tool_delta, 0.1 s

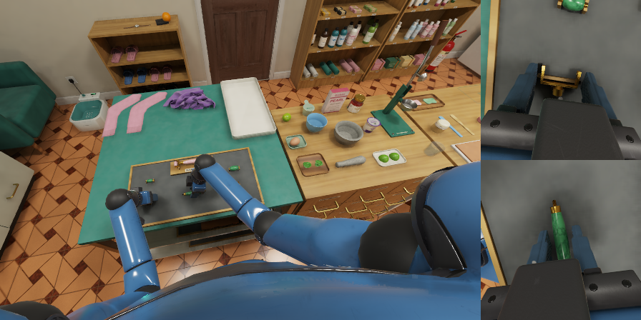R -209 808 366, -36 93 -6, -19 -1 98, 31. L -405 802 328, -7 92 39, 98 -1 19, 62. Base. Camera 839, 0 83 55, 100 0 0

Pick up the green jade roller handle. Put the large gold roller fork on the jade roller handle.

R500500500500501500469 L500500500500500500478 B500500500
